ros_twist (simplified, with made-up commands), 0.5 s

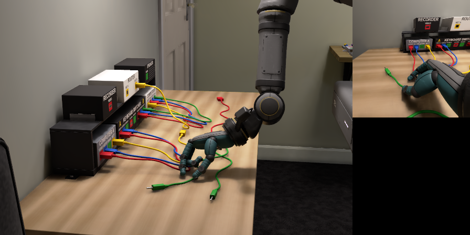R 474 74 774, 31 65 -70, 90 -43 0, 9, tips 13 24 104, 13 55 105, 5 37 62. Base. Camera 335 1009 1165, 17 -95 -28, -98 -17 -1

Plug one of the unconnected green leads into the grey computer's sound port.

twist: {linear: {x: 0.001, y: 0.001, z: 0.094}, angular: {x: 0.00, y: 0.00, z: -0.02}}
gripper: {position: 0.010}
thumb: {thumb_x: 0.000, thumb_y: 0.000, thumb_z: 0.000}
index: {index_x: 0.000, index_y: 0.000, index_z: 0.000}
middle: {middle_x: 0.000, middle_y: 0.000, middle_z: 0.000}
cmd_vel: {linear: {x: 0.000, y: 0.000}, angular: {z: 0.000}}
